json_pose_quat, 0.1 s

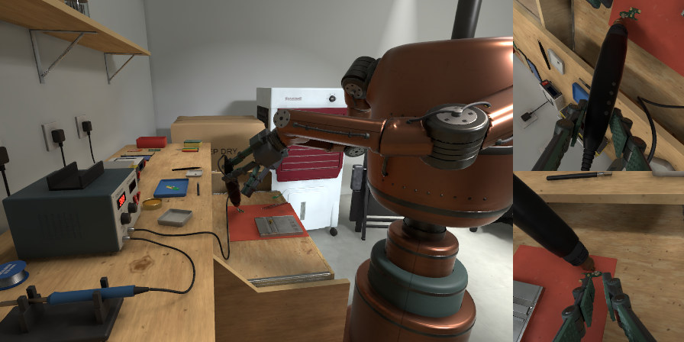R 226 -574 67, 60 -22 -77, -35 -94 0, 16. L 374 -534 187, 21 -79 -57, 62 56 -54, 37. Camera 1009 28 449, -78 -56 -29, -58 81 1
{"right": {"position": [0.226, -0.574, 0.067], "rotation": [0.062, 0.925, -0.164, 0.336], "gripper": 0.016}, "left": {"position": [0.374, -0.534, 0.187], "rotation": [0.242, 0.255, 0.850, -0.392], "gripper": 0.037}}

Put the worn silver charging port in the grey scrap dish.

{"left": {"position": [0.374, -0.534, 0.188], "rotation": [0.242, 0.255, 0.850, -0.393], "gripper": 0.027}}
